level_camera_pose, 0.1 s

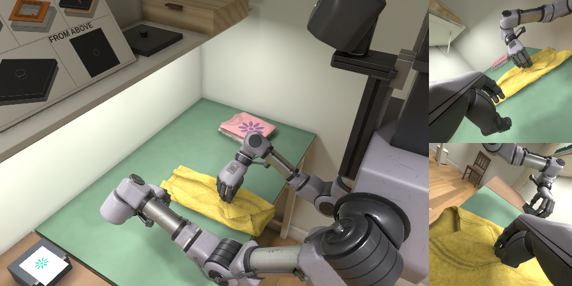R 63 908 850, -11 99 -11, -68 -16 -72, 0, tips 16 45 121, 21 57 126, 5 55 125, -11 50 122, -29 51 110. L -167 844 738, 12 96 24, -43 27 -86, 39, tips 15 -20 124, 23 -74 125, 5 -74 125, -13 -74 122, -34 -75 109. Base. Camera 938, 0 61 79, 100 -1 0
R516727462489599489432484428000t500500500i500500500m500500500r500500500l500500500 L458711434512596524457527414039t500500500i500500500m500500500r500500500l500500500 B500500500

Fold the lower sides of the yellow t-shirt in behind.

R516727461489599488433483428000t503520490i499484493m500493497 Lt500501500
